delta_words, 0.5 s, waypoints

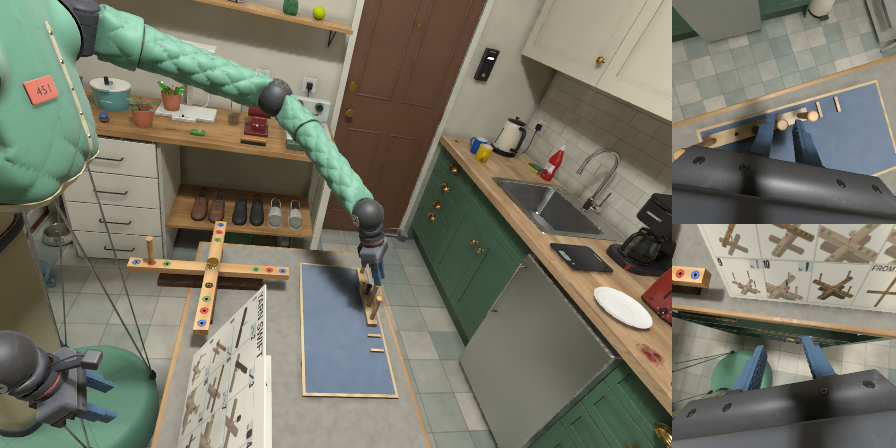R -273 735 371, 47 85 25, 48 0 -88, 50. L 288 728 810, 40 90 -17, -38 0 -93, 26. Camera 872, 12 57 82, 98 -21 0

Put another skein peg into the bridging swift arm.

R right 1 down 1 L down 78 near 1 tipaway 0
